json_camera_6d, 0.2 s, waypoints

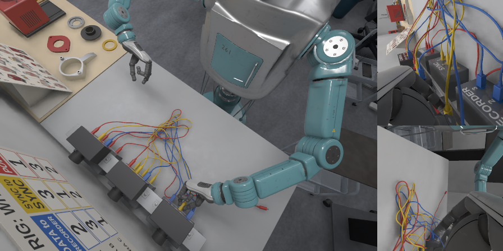R -198 -185 716, -25 87 42, 95 31 -8, 13, tips 15 27 124, 15 67 125, 6 43 74. L -21 271 608, -55 78 30, 70 63 -33, 0, tips 18 -35 124, 17 -56 125, 6 -45 63. Base. Camera 809, 4 -37 -93
{"right": {"position": [-0.198, -0.185, 0.716], "rotation": [0.195, -0.378, 0.905, 0.949, 0.305, -0.077], "gripper": 0.013, "thumb": [0.015, 0.027, 0.124], "index": [0.015, 0.067, 0.125], "middle": [0.006, 0.043, 0.074]}, "left": {"position": [-0.021, 0.271, 0.608], "rotation": [0.444, -0.029, 0.896, 0.705, 0.629, -0.329], "gripper": 0.000, "thumb": [0.018, -0.035, 0.124], "index": [0.017, -0.056, 0.125], "middle": [0.006, -0.045, 0.063]}, "base": [0.000, 0.000, 0.000]}

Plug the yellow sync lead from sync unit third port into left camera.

{"right": {"position": [-0.198, -0.184, 0.716], "rotation": [0.193, -0.377, 0.906, 0.950, 0.303, -0.077], "gripper": 0.013, "thumb": [0.015, 0.027, 0.124], "index": [0.015, 0.066, 0.125], "middle": [0.006, 0.044, 0.074]}, "left": {"position": [-0.024, 0.277, 0.606], "rotation": [0.460, -0.007, 0.888, 0.695, 0.625, -0.356], "gripper": 0.000, "thumb": [0.021, -0.067, 0.109], "index": [0.022, -0.025, 0.108], "middle": [0.006, -0.045, 0.063]}, "base": [0.000, 0.000, 0.000]}
